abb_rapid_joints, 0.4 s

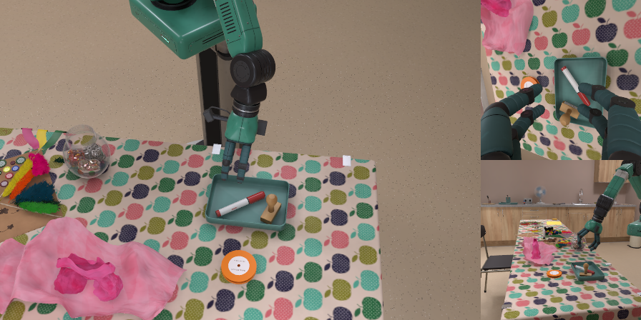R joints -76 47 90 150 -33 57, 272 566 150, 33 15 -93, -67 -66 -34, 52, tips 18 -34 147, 18 34 146, -18 34 147, -18 -34 147. Torso joints 791. Camera 723 1180 1099, -39 -51 -77, -79 61 -1
MoveAbsJ [-76.1,47.1,89.6,149.5,-33.5,57.0], vmax, fine, tool0;
g_MoveTo 51.8;
Set_thumb [18.4,-34.1,146.5];
Set_index [18.4,33.7,146.5];
Set_middle [-18.4,34.0,146.7];
Set_ring [-18.4,-33.8,146.5];
Set_torso [791.3];

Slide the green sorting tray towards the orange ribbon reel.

Stop;
